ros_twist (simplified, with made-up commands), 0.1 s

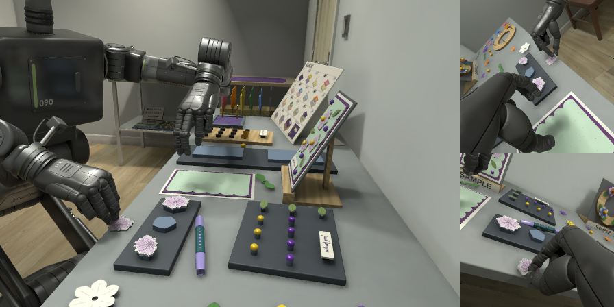R 505 -170 20, 25 33 -91, 92 22 33, 0, tips 16 32 125, 19 44 122, 6 45 63, -10 43 56, -22 41 51. L 510 46 103, 1 -4 -100, -28 96 -4, 66, tips 15 -6 125, 24 -87 125, 6 -87 125, -10 -40 66, -21 -39 59. Base. Camera 956 -507 325, -50 80 -32, 84 54 3

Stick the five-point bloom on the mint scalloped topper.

right_twist: {linear: {x: 0.009, y: -0.006, z: 0.008}, angular: {x: 0.00, y: 0.00, z: 0.00}}
right_gripper: {position: 0.000}
right_thumb: {thumb_x: 0.000, thumb_y: 0.000, thumb_z: 0.000}
right_index: {index_x: 0.000, index_y: 0.000, index_z: 0.000}
right_middle: {middle_x: 0.000, middle_y: 0.000, middle_z: 0.000}
right_ring: {ring_x: 0.000, ring_y: 0.000, ring_z: 0.000}
right_little: {little_x: 0.000, little_y: 0.000, little_z: 0.000}
left_twist: {linear: {x: 0.000, y: 0.000, z: 0.000}, angular: {x: 0.00, y: 0.00, z: 0.00}}
left_gripper: {position: 0.066}
left_thumb: {thumb_x: 0.000, thumb_y: 0.000, thumb_z: 0.000}
left_index: {index_x: 0.000, index_y: 0.000, index_z: 0.000}
left_middle: {middle_x: 0.000, middle_y: 0.000, middle_z: 0.000}
left_ring: {ring_x: 0.000, ring_y: 0.000, ring_z: 0.000}
left_little: {little_x: 0.000, little_y: 0.000, little_z: 0.000}
cmd_vel: {linear: {x: 0.000, y: 0.000}, angular: {z: 0.00}}
